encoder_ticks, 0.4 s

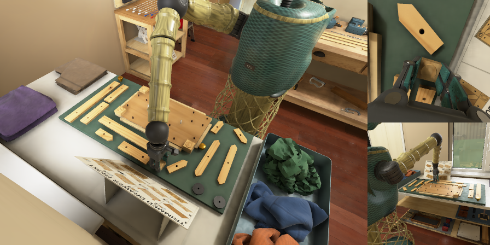R joints 114 4 33 78 -43 -49 -60, 854 3 42, 0 0 -100, 98 22 0, 44. Torso joints 614. Base. Camera 1118 338 825, -50 -41 -76, -69 72 7
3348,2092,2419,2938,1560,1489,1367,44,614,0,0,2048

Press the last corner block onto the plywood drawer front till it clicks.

3400,2103,2427,2976,1574,1471,1371,34,614,0,0,2048
